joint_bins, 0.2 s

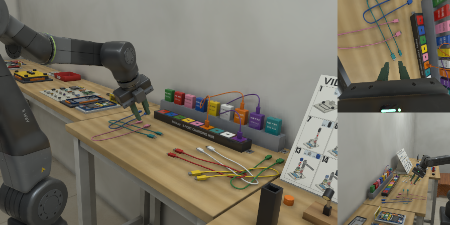R joints -20 -5 103 -3 53 -61, 433 55 96, 47 13 -87, 88 -17 45, 26. Torso joints 204. Base. Camera -130 -672 385, 65 70 -29, 74 -67 4

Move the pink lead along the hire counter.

118 127 127 131 144 91 60 128 128 128 128
